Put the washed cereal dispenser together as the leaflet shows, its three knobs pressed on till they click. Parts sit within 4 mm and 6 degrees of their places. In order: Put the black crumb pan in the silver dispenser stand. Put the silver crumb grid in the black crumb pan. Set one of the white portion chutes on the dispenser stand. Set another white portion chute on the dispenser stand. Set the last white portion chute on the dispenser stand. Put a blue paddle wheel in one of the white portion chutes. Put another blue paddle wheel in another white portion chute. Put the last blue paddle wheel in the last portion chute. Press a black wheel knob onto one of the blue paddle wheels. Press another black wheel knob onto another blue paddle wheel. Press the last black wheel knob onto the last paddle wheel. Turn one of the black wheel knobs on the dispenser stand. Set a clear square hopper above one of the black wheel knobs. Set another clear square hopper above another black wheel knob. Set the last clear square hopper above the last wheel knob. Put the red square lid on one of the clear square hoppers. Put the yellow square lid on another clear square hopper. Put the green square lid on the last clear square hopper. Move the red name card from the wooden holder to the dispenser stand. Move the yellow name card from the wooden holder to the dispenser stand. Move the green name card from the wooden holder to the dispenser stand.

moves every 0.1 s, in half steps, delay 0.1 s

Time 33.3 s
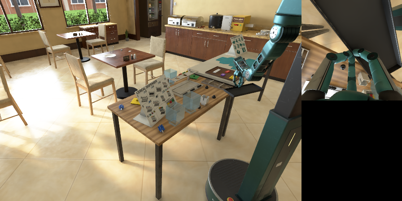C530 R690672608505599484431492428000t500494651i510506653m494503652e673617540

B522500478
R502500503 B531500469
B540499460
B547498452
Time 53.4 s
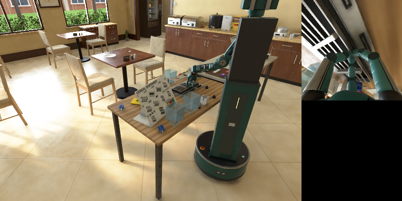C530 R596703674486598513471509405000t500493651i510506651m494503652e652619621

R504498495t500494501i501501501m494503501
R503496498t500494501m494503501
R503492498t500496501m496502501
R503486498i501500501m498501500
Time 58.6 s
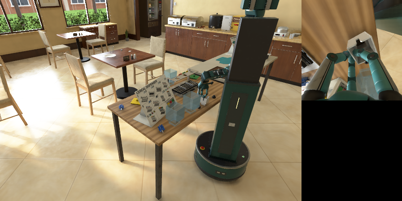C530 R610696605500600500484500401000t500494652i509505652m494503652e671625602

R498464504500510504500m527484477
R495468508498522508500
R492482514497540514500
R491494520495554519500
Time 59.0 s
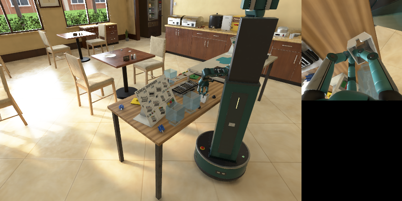C530 R610689606496600500476499403000t500494652i509505652m494503652e672625603

R493502523494560520500
R495506522492560519500
R497508523491560517500
R497510523490560518500
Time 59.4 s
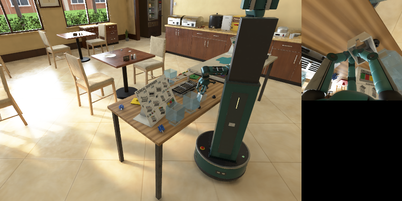C530 R608689610482598500438489422000t500494652i509505652m494503652e673626604

R498510524487560517500
R501508525486560515500
R504506526486560515500
R504504526486560515500
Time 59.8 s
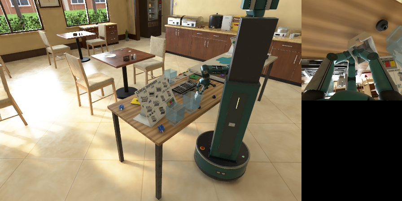C530 R607691616470595503412473460000t500494652i509505652m494503652e675626605

R507502526485560514500
R509502527482560513500
R509498527481560511500
R512496528483560510500
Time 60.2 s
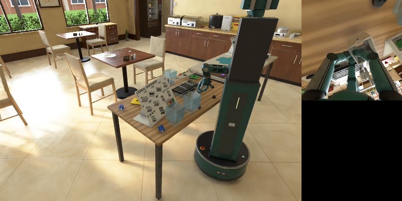C530 R608692622462592508408461506000t500494652i509505652m494503652e679626606

R514494531483560510500
R515490533483560510500
R515488533483562510500
R516484535484562508500
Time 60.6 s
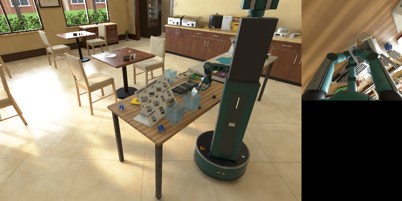C530 R611690629460590514425459552000t500494652i509505652m494503652e682626605

R517480536485560507500
R518478538485560507500
R519474540485562507500
R519470543487562506500
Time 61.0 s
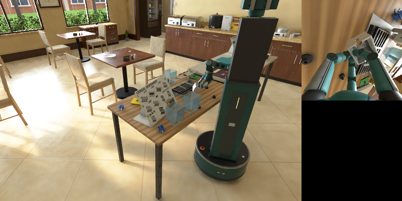C530 R615686637463590522460464584000t500494652i509505652m494503652e685626604

R518466545488562503500
R514462547488562503500
R512458551489562504500
R511456554490562503500
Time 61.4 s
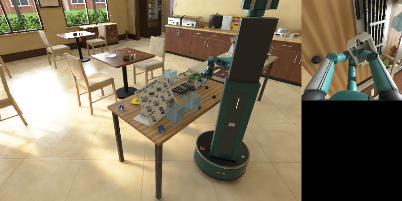C530 R619678647472592528506473596000t500494652i509505652m494503652e685626603

R508454556489564502500
R503452559489564502500
R498452562490562503500
R494452564490562503500
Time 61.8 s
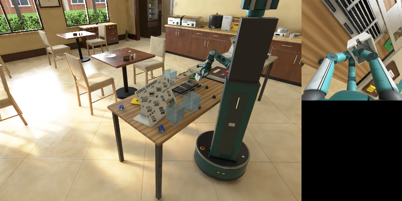C530 R622668659485594530551481584000t500494652i509505652m494503652e680626608

R486452567489564502500
R480452568488564503500
R474456569489562504500
R471460571487562506500
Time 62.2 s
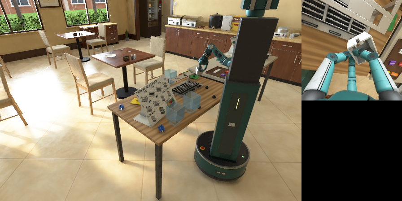C530 R619658674497596526585489552000t500494652i509505652m494503652e672625619

R464468573485562507500
R458474574483562506500
R452482571481560507500
R451494567482556509500
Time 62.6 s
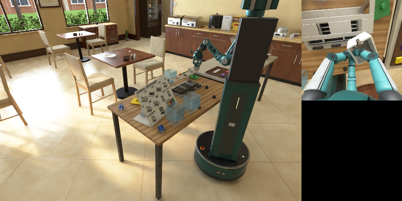C530 R612651690503599514600496507000t500494652i509505652m494503652e662619634

R458512554485544507500
R469526537489532504500
R483532518495516503500
R496530505499504503500
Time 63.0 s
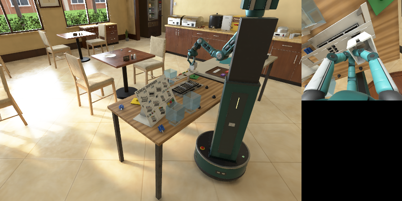C530 R602652702501600500596499473000t500494652i509505652m494503652e655612644

R501520497501500502500
R502510499
hold
hold
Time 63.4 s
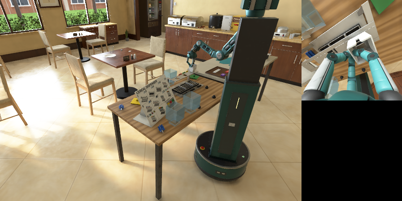C530 R602657703500600500596500471000t500494652i509505652m494503652e655612644

hold
R499500498502500499500
R501500497503500498500
R499502498505500497500
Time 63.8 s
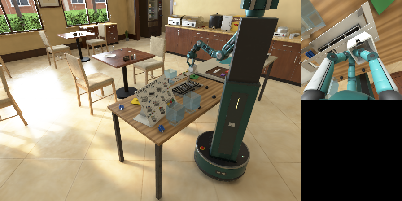C530 R601657703500600500596500471000t500494652i509505652m494503652e655612644

R499506498505498497500
R499510498505498497500
R500510500
R500510500
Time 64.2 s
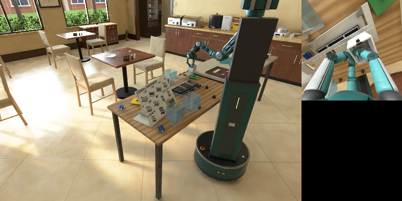C530 R601658702502600504596499472000t500494652i509505652m494503652e655613643

R502512499
R502512499
R500510500
R500510500
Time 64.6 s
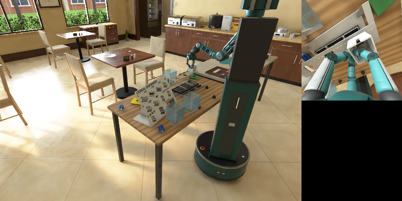C530 R602661702503600504596499472000t500494652i509505652m494503652e655613642

R500510500
R500510500
R500510500
R500510500
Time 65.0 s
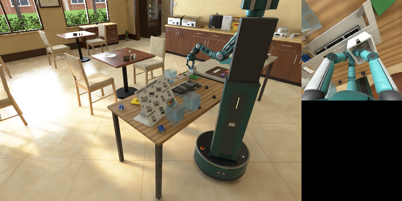C530 R601663702503600504596499472000t500494652i509505652m494503652e656613642

R500510500
R500508500
R500500500
hold
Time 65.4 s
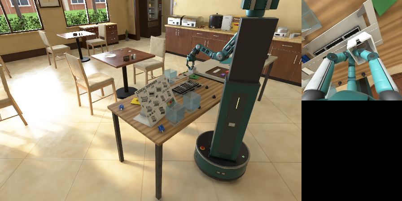C530 R601665702502600505596499472000t500494652i509505652m494503652e656613642

hold
hold
hold
hold
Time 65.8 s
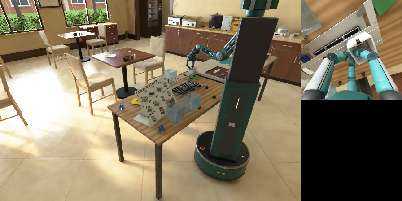C530 R601665702503600504596499472000t500494652i509505652m494503652e656613642

Rt500521486i474485480m525486479
Rt500510494i487493492m512493492
Rt500499500i500500501m500500501
Rt500499500i501500500m499500500
Rt500499500i501501500m499501500
Rt500498499i501501499m498501499
Rt500497499i502501499m497502499
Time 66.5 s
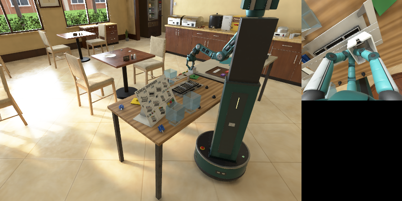C530 R601665702503600504596499472004t500492652i512507653m492505652e656613642

Rt500489500i508504499m492505500
Rm492505501
Ri504502501
Ri500500501
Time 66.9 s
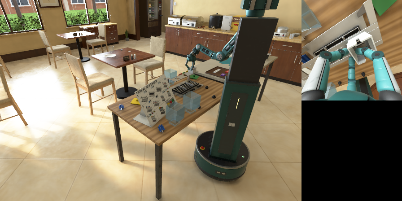C530 R601665702503600504596499472021t500482652i518510652m485509652e656613642

hold
hold
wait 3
R500480500t500496501i503502500m496502500
R502462499t500495501i504502500
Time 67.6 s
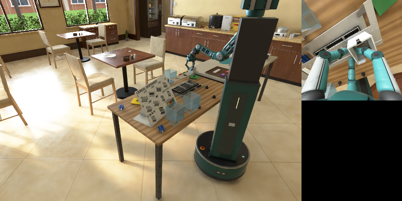C530 R601664702503600504596499472023t500480652i517510653m483510653e656613642

R505454497t500496500m496502500
R515454493497502499500
R539460479497504499500
R561470466498504501500
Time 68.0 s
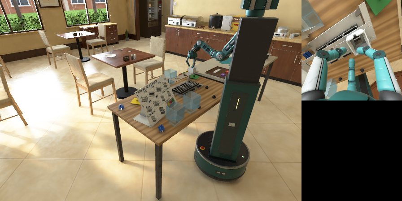C530 R604654701503600504596499471032t500476652i521512653m479512653e656613642

R561480466498504501500
R546488475497504499500
R522494487
R505500497
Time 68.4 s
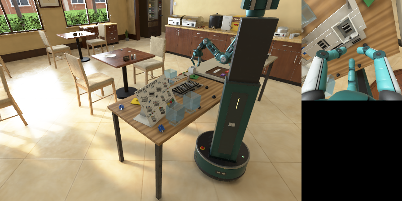C530 R615650695502600503595499468032t500476652i521512653m479512653e663618636

hold
hold
hold
B494500500
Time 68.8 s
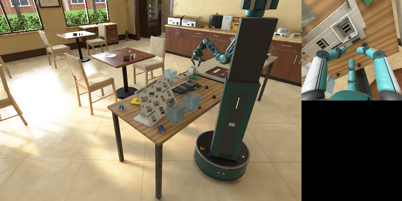C530 R615650695502600502595499468032t500476652i521512653m479512653e663618636

B484500500
R500498496 B473500499
B463500499
B453500499
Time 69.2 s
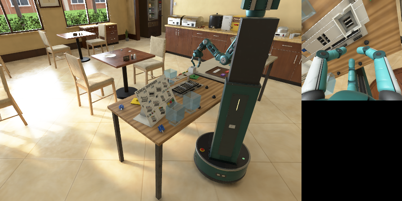C530 R613651687502600502595499468032t500476652i521512653m479512653e661618630

B446500498
B440500498
B437500498
B435500498
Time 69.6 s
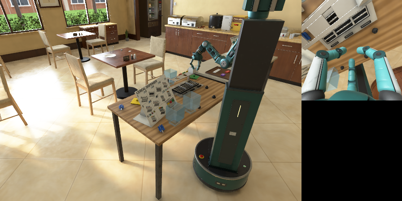C530 R606650663502600502595499468032t500476652i521512653m479512653e654618608

B435500498
B437500498
B442500498
B448500499
